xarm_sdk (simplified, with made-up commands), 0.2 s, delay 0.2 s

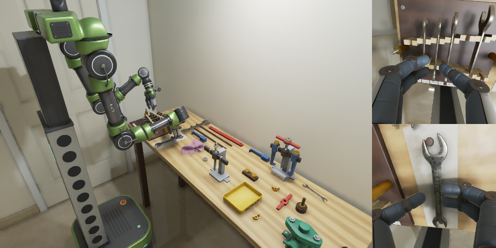R 467 -133 884, 1 21 -98, -5 -98 -21, 23, tips 0 -21 129, 12 19 131, -12 19 130. L 477 125 984, 5 9 -99, -1 -100 -9, 15, tips 0 17 145, 12 -16 146, -12 -16 146. Base. Camera -190 -1183 1679, 51 70 -50, 80 -60 -2
right.set_servo_cartesian([467.1, -132.7, 883.6, -167.9, 0.0, -2.9])
right.set_gripper_position(153)
right.move_thumb(0.0, -20.9, 129.2)
right.move_index(11.5, 18.9, 130.5)
right.move_middle(-11.5, 18.9, 130.4)
left.set_servo_cartesian([477.3, 125.1, 984.3, -174.6, -2.7, -0.8])
left.set_gripper_position(103)
left.move_thumb(0.0, 16.7, 145.1)
left.move_index(11.5, -15.6, 146.3)
left.move_middle(-11.5, -15.6, 146.4)
base.move(0.0, 0.0, 0.0)

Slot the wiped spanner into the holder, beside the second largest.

right.set_servo_cartesian([464.8, -132.9, 852.4, -167.9, 0.1, -3.3])
right.set_gripper_position(154)
right.move_index(11.5, 18.6, 130.4)
right.move_middle(-11.5, 18.6, 130.3)
left.set_servo_cartesian([477.6, 125.1, 984.1, -174.5, -2.7, -0.8])
left.set_gripper_position(107)
left.move_thumb(0.0, 16.4, 144.7)
left.move_index(11.5, -15.6, 146.1)
left.move_middle(-11.5, -16.6, 146.3)
